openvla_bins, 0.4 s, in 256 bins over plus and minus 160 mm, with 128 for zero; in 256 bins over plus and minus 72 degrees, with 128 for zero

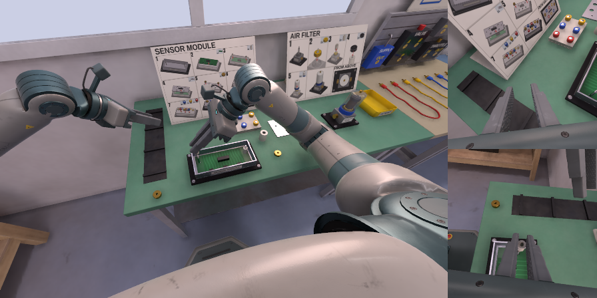R -94 -7 519, -62 55 56, -17 -79 59, 15. L -245 -101 554, 37 1 93, 83 45 -34, 34. Camera 1372, 0 -60 -80

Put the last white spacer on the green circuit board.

130 133 133 127 127 128 0 128 128 128 128 128 128 67
